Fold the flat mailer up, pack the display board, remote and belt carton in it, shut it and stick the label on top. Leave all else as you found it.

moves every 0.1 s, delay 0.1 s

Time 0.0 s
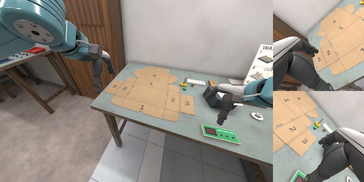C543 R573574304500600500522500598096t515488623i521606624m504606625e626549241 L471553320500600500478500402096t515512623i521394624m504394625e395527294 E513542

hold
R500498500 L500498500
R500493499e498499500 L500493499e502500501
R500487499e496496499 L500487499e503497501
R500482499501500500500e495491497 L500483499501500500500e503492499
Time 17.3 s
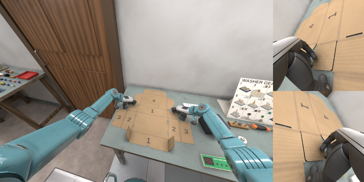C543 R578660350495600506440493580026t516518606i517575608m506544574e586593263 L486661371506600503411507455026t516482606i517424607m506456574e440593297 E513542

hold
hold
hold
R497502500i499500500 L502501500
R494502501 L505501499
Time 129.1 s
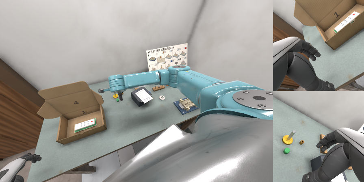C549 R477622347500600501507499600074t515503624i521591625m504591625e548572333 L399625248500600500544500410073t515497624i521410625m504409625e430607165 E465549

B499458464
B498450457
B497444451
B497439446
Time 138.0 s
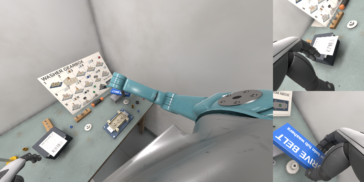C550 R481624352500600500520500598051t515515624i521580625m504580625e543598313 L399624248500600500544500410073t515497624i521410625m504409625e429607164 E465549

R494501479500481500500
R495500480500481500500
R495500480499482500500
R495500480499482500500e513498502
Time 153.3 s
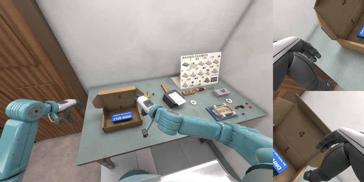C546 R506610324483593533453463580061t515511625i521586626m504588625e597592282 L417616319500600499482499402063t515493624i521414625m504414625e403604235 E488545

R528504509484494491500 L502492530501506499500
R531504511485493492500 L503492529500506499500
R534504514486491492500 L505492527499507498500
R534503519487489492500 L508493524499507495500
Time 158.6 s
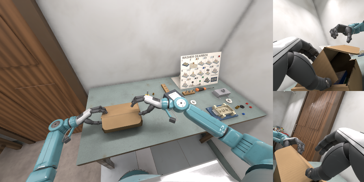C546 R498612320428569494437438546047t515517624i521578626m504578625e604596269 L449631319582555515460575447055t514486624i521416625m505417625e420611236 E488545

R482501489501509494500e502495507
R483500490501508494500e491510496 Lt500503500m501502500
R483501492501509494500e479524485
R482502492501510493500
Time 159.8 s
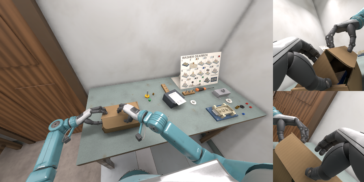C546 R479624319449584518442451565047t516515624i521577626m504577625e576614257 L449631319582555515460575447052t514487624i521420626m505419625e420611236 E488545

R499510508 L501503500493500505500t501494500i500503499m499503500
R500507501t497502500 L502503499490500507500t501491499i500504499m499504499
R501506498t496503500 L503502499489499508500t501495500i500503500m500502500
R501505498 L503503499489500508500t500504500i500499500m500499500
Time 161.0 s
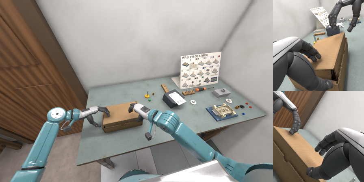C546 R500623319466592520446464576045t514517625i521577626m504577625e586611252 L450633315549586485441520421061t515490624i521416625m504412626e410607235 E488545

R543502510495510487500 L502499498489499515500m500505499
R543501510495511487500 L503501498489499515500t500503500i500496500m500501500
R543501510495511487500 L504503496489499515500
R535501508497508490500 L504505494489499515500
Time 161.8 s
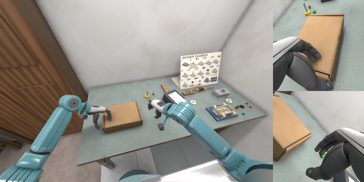C546 R525624325492599515455483588046t515517624i521577626m504577625e593607255 L452634312515591462445475420065t515493624i521412625m504413625e409602246 E488545

hold
L500505498498500500500
L500504498
R509501501503500501500t500505500i500494500m500495500 L497495496499499500500t500495500i500505500m499505501
R529502501507500503500 L493478493500498501500t500489500i500511500m500510501
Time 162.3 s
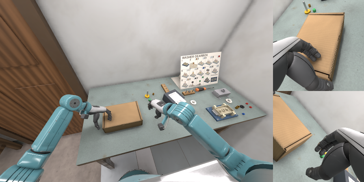C546 R525624325492599515455483588046t515517624i521577626m504577625e593607255 L452634312515591462446475420066t515493624i521412625m505412624e410602246 E488545

R545502501511500505500t500505500i500494500m500495500 L486469489503494503500t500489500i500511500m500512501
R550501501513500507500t500502500m500499500 L478480483506489505500t501497500i500502500m500501500
R549502501513500507500t501506499i500495499m500498499 L471494479508487506500t500501500i500501500m500501500
R549502502513500506500t500501500i500499500m500499500 L468500477509486506500t500502500
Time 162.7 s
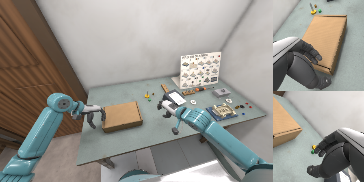C546 R543625326484594531457465583034t515522625i521570626m504572625e613594237 L444625306513594469457477412048t515484624i521422625m504421625e402602237 E488545

R550502502513500506500t500501500i500501500m500498500 L468501477509485506500t500496500i500504500m500503500
R550502502513500506500m500499500 L469501478508485506500t500499500i500502500m500501500
R549503502512500506500 L469501478508486507500t500498500i500502500m500501500e490497455
R549503502512500506500 L469501478509486507500t500494499i500504499m500503499
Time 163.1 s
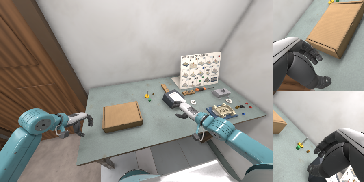C546 R564625328475585547461447575031t515524624i521569626m504570625e622580226 L430626297510598484480487403044t515483625i521424625m504423625e395602217 E488545

R549503503513500506500 L469501478509485507500t500499500i500501500m500501500
R549503503513500506500 L469501477508485507500i500499500m500501500
R544506507512500506500 L475501482506488506500
R534513515511500506500 L487501491
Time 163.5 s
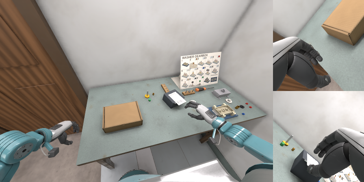C546 R585626330468572561466431564031t515524624i521570626m504570625e626573227 L417626288502600498502498400041t515481624i521425625m504425625e394599198 E488545

R518520524508500504500 L497501498501499501500
R500526531
R490523528
R492512515
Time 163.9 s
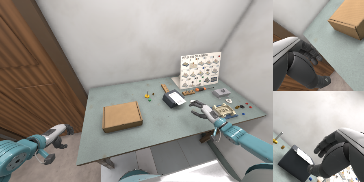C546 R590635340464564568470423557031t515524624i521570626m504570625e622583239 L415626287500600500504500400042t515482624i521425625m504425625e395598196 E488545

hold
hold
hold
R495503510
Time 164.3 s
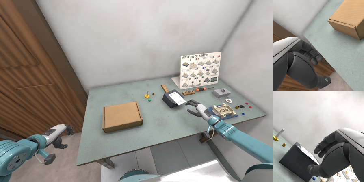C546 R589637342465565567470424557031t515524624i521570626m504570625e621584240 L415626287500600500504500400042t515482624i521425625m504425625e395598196 E488545

R491506519501499500500
R489506521
R490504519500499500500
R491501517
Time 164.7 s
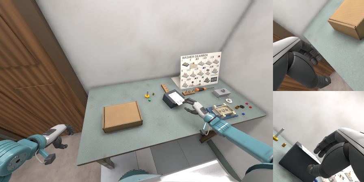C546 R586639349464564568469423556031t515524624i521570626m504570625e619588245 L415626287500600500504500400042t515482624i521425625m504425625e395598196 E488545

R493500515
R496500509
hold
hold
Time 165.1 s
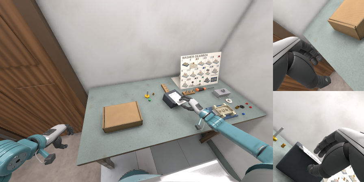C546 R583639355464564567469423556031t515524624i521570626m504570625e617589250 L415626287500600500504500400042t515482624i521425625m504425625e395598196 E488545

Rt500503500i500497500m500498500
Rt500505500i500494500m500496500
Rt500505500m500496500
Rt500504500i500494500m500496500
Rt500504500i500494500m500496500
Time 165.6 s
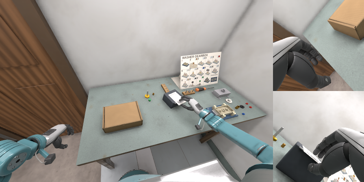C546 R583639355464564567469423556023t515528624i521565626m504566625e617589250 L415626287500600500504500400042t515482624i521425625m504425625e395598196 E488545

Rt500504500i500494500m500496500
Rt500504500i500494500m500496500
Rt500504500i500494500m500496500
Rt500504500i500493499m500495500
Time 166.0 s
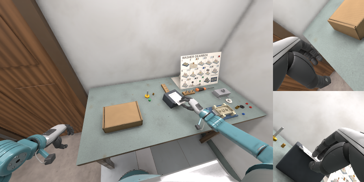C546 R583639355464564567469423556011t515533624i521557626m504561625e617589250 L415626287500600500504500400042t515482624i521425625m504425625e395598196 E488545

Rt500505500i500498499m500495500
Rt500501500m500495500
Rt500500499m500495500
Rt500505498i500496499m500499499
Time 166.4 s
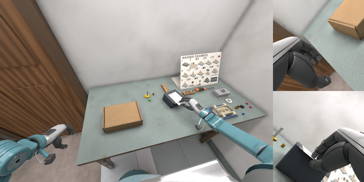C546 R583639355464564568469423556006t515535625i521555625m504556626e617589250 L415626287500600500504500400042t515482624i521425625m504425625e395598196 E488545

Rt500509498i500495499m500499499
Rt500510498i500495499
Ri499494498m500497499
Rt501509497i499493497m500496498
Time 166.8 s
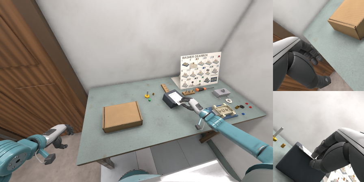C546 R583639355464564568469423556004t515537624i521554626m504556626e617589250 L415626287500600500504500400042t515482624i521425625m504425625e395598196 E488545

Rt501509497i499492497
Rt501510497i500491497m500496498
Rt501511497m500495498
Rt501512496i499490496e503496504
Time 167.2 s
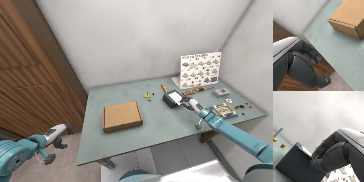C546 R583639355463564568469423556002t515538624i521554626m504556625e617589250 L415626287500600500504500400042t515482624i521425625m504425625e395598196 E488545

Rt501513495e506491508
Rt501514495i499489495e508488511
R499503500e508487512
Rt502514494i499487494m500494497e506488512
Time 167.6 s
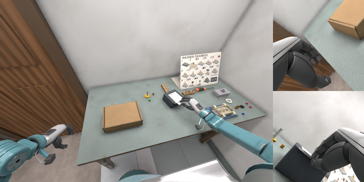C546 R583638355463563568469423556000t515540624i521554625m504555625e619586253 L415626287500600500504500400042t515482624i521425625m504425625e395598196 E488545

Re505488512
Rt502516494i499486494e505488513
Re505487514
Re504487514
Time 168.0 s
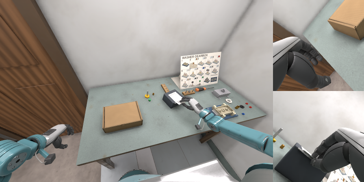C546 R583638355463563568470423555000t515540623i522553625m504555625e622579259 L415626287500600500504500400042t515482624i521425625m504425625e395598196 E488545

Re502489513
Re501491512
R502503495
R506501487
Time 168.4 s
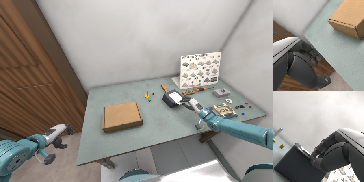C546 R583638355463563568470422555000t516540623i523553625m504555625e623576263 L415626287500600500504500400042t515482624i521425625m504425625e395598196 E488545

R510498479
R513494475i497484493m501493497
R513487476501500501500
R513479476503500502500
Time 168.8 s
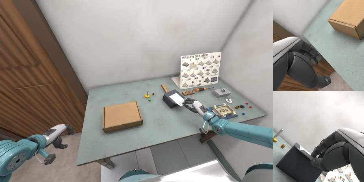C546 R586637348464564568469423556000t516541623i523552625m504554624e626570261 L415626287500600500504500400042t515482624i521425625m504425625e395598196 E488545

R513473476504499502500
R513472475504499502500t502515494i496488494
R513469476504500502500m500495498
R512464477504500502500
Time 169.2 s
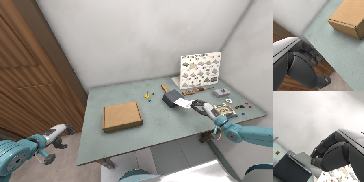C546 R592626337462559571471420552000t515541623i522550624m504554624e631557259 L415626287500600500504500400042t515482624i521425625m504425625e395598196 E488545

R503461480504500503500i501489495
R489462484504501503500
R472473492503502502500
R457488501502503501500
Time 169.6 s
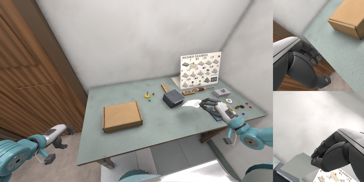C546 R591608328461554575475416548000t515541623i522550624m504553624e631537264 L415626287500600500504500400042t515482624i521425625m504425625e395598196 E488545

R449497506501503500500
R447499507501503500500
R446500507501503500500i497488494
R446500508500503500500
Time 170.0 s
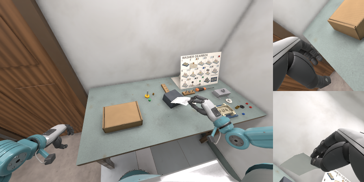C546 R570607331465552578478415547000t515541623i522550624m504553624e631549261 L415626287500600500504500400042t515482624i521425625m504425625e395598196 E488545

R446500508500503500500e491551496
R446499508501503500500e485556499
R445500507501503501500t504516494i501489495m500497499e478560501
R446500507500503501500
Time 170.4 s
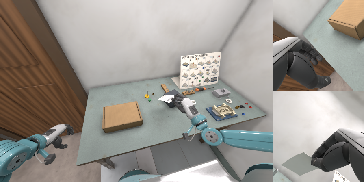C546 R547606334469552580481414548000t514541623i519550624m504553624e625572260 L415626287500600500504500400042t515482624i521425625m504425625e395598196 E488545

R446499507500503500500
R446500507500504500500
R446500508501504500500
R446500508501503500500
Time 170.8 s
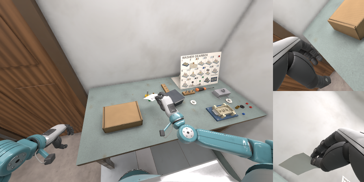C546 R524606337473551582484414549000t516541624i522550624m504553625e607596263 L415626287500600500504500400042t515482624i521425625m504425625e395598196 E488545

R447500507500503500500i497488494
R447500507500503500500
R447499507500503500500
R446500507500503500500i500489495m501497498e443515513
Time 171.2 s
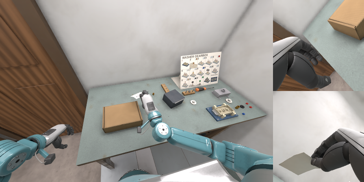C546 R501606340477550583487414549000t515541624i519550624m504553625e583608267 L415626287500600500504500400042t515482624i521425625m504425625e395598196 E488545

R447500507501503500500e442509512
R447500507501503500500e444503514
R461499505500502500500e459499512
R482499502
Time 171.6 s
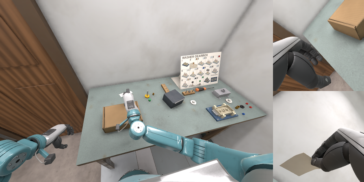C546 R479606343482549585489413548000t514541624i519550624m505552624e560610273 L415626287500600500504500400042t515482624i521425625m504425625e395598196 E488545

hold
hold
Rt504516493i501489495m500498500
hold
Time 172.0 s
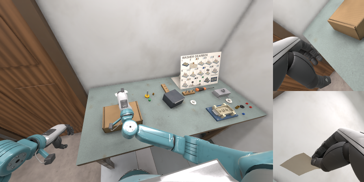C546 R477606343482550585489413549000t514541624i519550624m505552624e560610273 L415626287500600500504500400042t515482624i521425625m504425625e395598196 E488545

R501501499500502500500 L503500504500501499500
R502507491500508500500 L514499521499506496500
R502513483500513500500 L525498538499512494500
R503516478500511500500 L529497545499515493500
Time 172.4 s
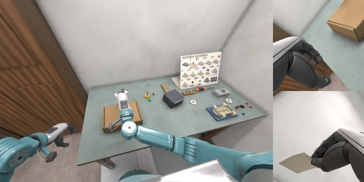C546 R477607342486550586492413549000t515541623i520550624m505553625e557611271 L418626290503600499501499400042t515482624i521425625m504425625e394599201 E488545

R504515475500507500500 L531496545498515492500
R506515474 L532496545498515492500
R505516476 L531496546499515492500
R504519479e506503490 L531497546499515492500e520499552
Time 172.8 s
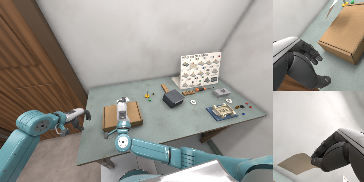C546 R480614330496550587497413550000t515542623i520550624m505553625e555615261 L433624312514599494476498403042t515482624i521425625m504425625e399602231 E488545

R504520483501500500500 L532497545499515493500e524496551
R504520487502500500500 L537499540497513496500
R503521489503500500500i499488494m500497498 L543501533495511500500
R502521491504500501500t503511496i500490496m500498499 L549504523493509505500
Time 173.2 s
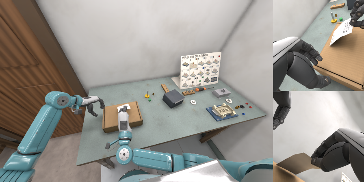C546 R481623323496548588497412548000t515543623i520549624m505552625e557615258 L448624330520597486456496410042t515482624i521425625m504425625e410599253 E488545

R501520492505500501500t502508497i501494498m500499499 L553507516491506509500
R501520492506500500500t503509497m500498499 L555508513491505511500e535479540
R501518493506500500500t503510497i499492497 L550509512492504510500e534477535
R501511496t503511496i499491496 L529513507495502506500
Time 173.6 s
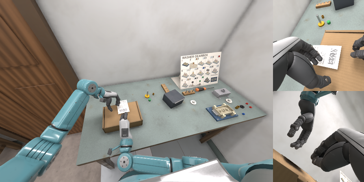C546 R482630320496542591498409541000t514544622i521550625m504552624e555616256 L467626336507596473449480416042t515482624i521425625m504425625e421593266 E488545

Rt503513495i499489495m500497498 L509518502
Rt503514494m500496498 L499520500
Rt503506498i498494498m500499500 L499518500
Rt501497501i499500500m500502501 L500511500
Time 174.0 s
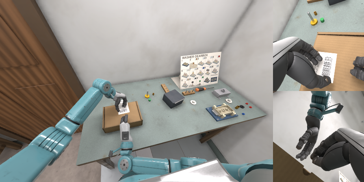C546 R482633319495539592498408539000t514545622i523550625m504552624e555616256 L475634338501595469449474418042t515482624i521425625m504425625e428591270 E488545

Rm500501501
Lm500497502
Lm500496502
Lm500496503
L500500500500500500500m500495503
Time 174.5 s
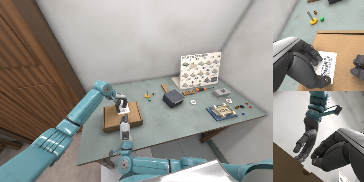C546 R482633320495539592498408539000t513542623i522551625m504553625e554616256 L475635338502595470449475418040t515482625i521425625m504428624e428591270 E488545

Lm500494503
hold
Rt502501500 Lm499493502
hold
R502500502499499500500i499498500 L500499500499499500500t500502500i500497500m499489502
R511496506494495499500 L499490501500496501500t500507500i500492500m500482501
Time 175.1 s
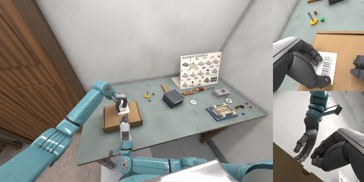C546 R482633320495539592498408539000t514542623i522551625m504553625e554616256 L475635338502595470449475418041t515482625i521425625m504427625e428591270 E488545

R520492511489490498500i499497499 L499482503500492502500t500507500m500482500
R524490513487488498500t502502500m500499500 L500485504500487503500m500494499
R523492512487488498500 L501494505500483504500m500504499
R519497513487488497500 L500499505501482504500m500507500
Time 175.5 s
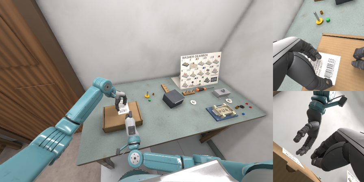C546 R489631323486551585491414550000t514541624i521550625m504553625e569615258 L475629339503595470459474412060t515488625i521418625m504410626e428590271 E488545

R517501513488488497500t502503499i500497499e537484517 L500500505501482504500
R515505513489488497500 L501500506501482504500
R512510511490490497500t501502499 L501499507501482504500
R507514507494494498500 L500499507501481504500
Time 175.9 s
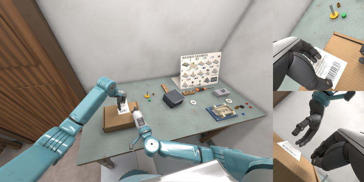C546 R496631328475566570477425562000t514542624i521551625m504552625e586608265 L475629342505596472486473405057t515489624i521417625m504417626e431591271 E488545

R502514502i500498499 L500500508501481504500
R500509500499500500500 L500501510501482505500e508490510
R500504499 L499502515501484504500e504482515
L496504526500489502500e506473519
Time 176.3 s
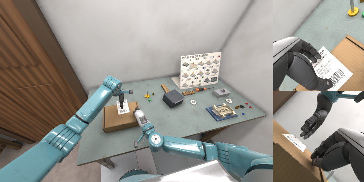C546 R498637329472571565472429565000t513542623i522551625m504552625e588607266 L475629346506597475518475405057t515489624i521417625m504417626e436586275 E488545

Rm500499499 L494506531500495501500e510470520
L495504521
L498501507
hold
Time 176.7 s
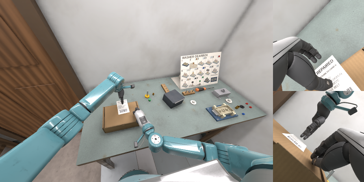C546 R498637329472571565472430565000t513543623i522551625m504552625e588607266 L473631355506597476525475406057t515489624i521417625m504417626e439578281 E488545

hold
L500507500e498500500
L500514499e497500500
L499516499501500500500e497501499
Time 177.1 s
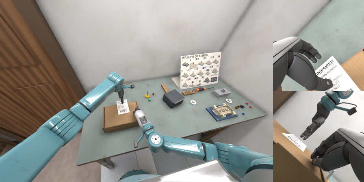C546 R498637329473571565472429565000t513543623i522551625m504552625e588607266 L473632355506597476525475406057t515489624i521417625m504417626e439578281 E488545

L500513498e497501499
L501508494e495502498
L502502491e492504497
L503500489e491505497
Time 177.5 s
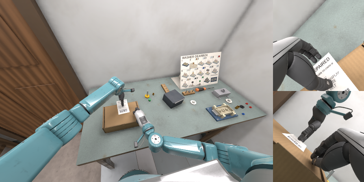C546 R498637329473571565472430565000t513543623i522551625m504552625e588607266 L473638354506597477525476406057t515489624i521417625m504417626e436579280 E488545

L502499489t500498500i500503500m500503500
L502498492t500497500m500502499
L501496495t501490499i500507500m500504499
L501493497t500496500i500503500m500504500
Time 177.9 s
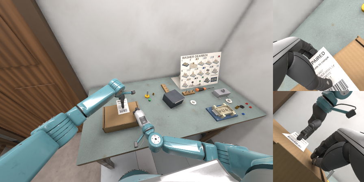C546 R498637329473571565472430565000t513543623i522551625m504552625e588607266 L474637350506597477525476406053t515487624i521420625m504419625e433581279 E488545

L500492497t500496500i500503500m500503500
L500491498t500489498i500508499m500505499
L500492498t500497500i500505500m500504500
L500493499t500498500m500504500
